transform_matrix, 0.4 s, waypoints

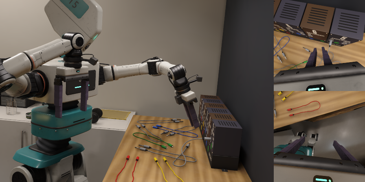R 280 -220 244, 0 0 -100, 0 -100 0, 128. L 594 266 150, 29 29 -91, 72 -69 1, 23. Base. Camera 1070 -1148 552, -48 86 -18, 87 50 6
right matrix: 1.000 0.000 0.001 0.280 0.000 -1.000 0.000 -0.220 0.001 0.000 -1.000 0.244; gripper: 0.128
left matrix: 0.628 0.720 0.295 0.594 0.657 -0.694 0.295 0.266 0.417 0.009 -0.909 0.150; gripper: 0.023
base: 0.000 0.000 0.000

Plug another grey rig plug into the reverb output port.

left matrix: 0.124 0.991 0.050 0.551 0.921 -0.134 0.367 0.330 0.370 0.000 -0.929 0.137
